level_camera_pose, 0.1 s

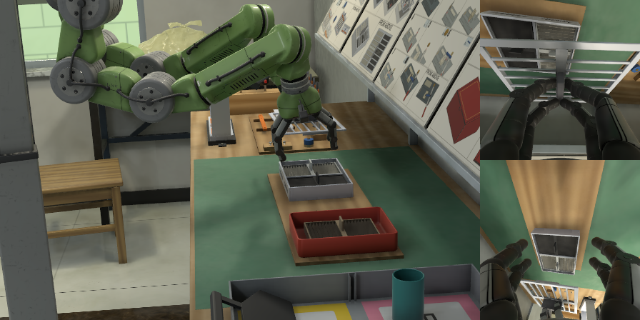R 124 492 1715, 15 95 28, -98 17 -5, 100, tips 18 -58 147, 18 58 147, -18 58 146, -18 -58 147. L 136 460 1920, 44 90 7, -14 -1 99, 5, tips 19 11 145, 18 -10 146, -18 -8 146, -18 8 146. Base. Camera 1482, -1 29 96, 100 5 0
R531623679515595528402517495100t500500500i500500500m500500500r500500500 L534615730544590507486499599005t500500500i500500500m500500500r500500500 B500500500

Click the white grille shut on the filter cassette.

R529622665521594526403523494100 L536623720545589504491500600000t500476485i501536475m501526485r501475486
